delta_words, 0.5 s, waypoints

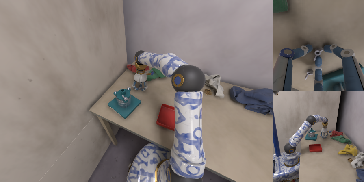R 28 539 533, 1 100 1, -17 1 -99, 31, tips 0 -26 146, 20 12 146, -19 11 146. Base. Camera 553, 0 73 68, 100 0 0

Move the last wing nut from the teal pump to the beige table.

R left 24 up 135 near 49 cw 13 open 11t500497500i505503501m494504501 B500500500
